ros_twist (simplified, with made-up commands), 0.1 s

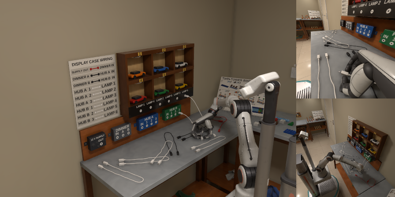R 521 -187 -2, -36 36 -86, 71 70 0, 6, tips 24 47 154, 25 87 157, 9 62 105, -14 57 94, -30 55 84. Base. Camera -475 1135 835, 72 -62 -31, -66 -75 -4

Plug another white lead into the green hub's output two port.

twist: {linear: {x: 0.000, y: 0.000, z: 0.000}, angular: {x: 0.00, y: 0.00, z: 0.00}}
gripper: {position: 0.003}
thumb: {thumb_x: 0.000, thumb_y: 0.020, thumb_z: -0.001}
index: {index_x: 0.006, index_y: -0.032, index_z: -0.003}
middle: {middle_x: 0.000, middle_y: 0.000, middle_z: 0.000}
ring: {ring_x: 0.000, ring_y: 0.000, ring_z: 0.000}
little: {little_x: 0.000, little_y: 0.000, little_z: 0.000}
cmd_vel: {linear: {x: 0.000, y: 0.000}, angular: {z: 0.00}}
